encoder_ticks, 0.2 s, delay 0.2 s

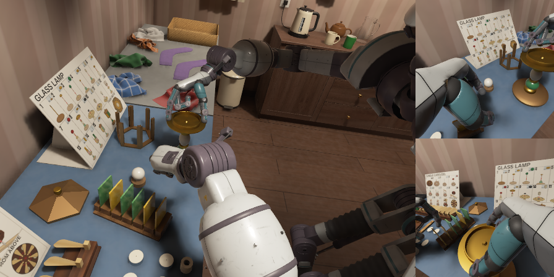R joints 64 67 -38 119 82 -45 46, 661 -194 954, -9 67 -74, 99 14 0, 69, tips 22 -2 154, 21 118 155, 9 56 79. L joints 73 45 -45 121 58 -68 47, 659 46 923, -14 -40 -90, -94 33 -1, 27, tips 22 -25 153, 22 -91 155, 9 -55 92. Torso joints 407. Base. Camera 618 588 1481, -4 -79 -61, -99 -6 14
2779,2807,1612,3405,2978,1539,2566,69,22,-2,154,21,118,155,9,56,79,2874,2555,1538,3423,2711,1271,2588,27,22,-25,153,22,-91,155,9,-55,92,407,0,0,2048

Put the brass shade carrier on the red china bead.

2769,2806,1609,3401,2975,1549,2559,54,24,31,153,24,85,154,9,55,80,2874,2555,1538,3424,2711,1271,2588,27,22,-26,153,22,-91,154,9,-55,92,407,0,0,2048
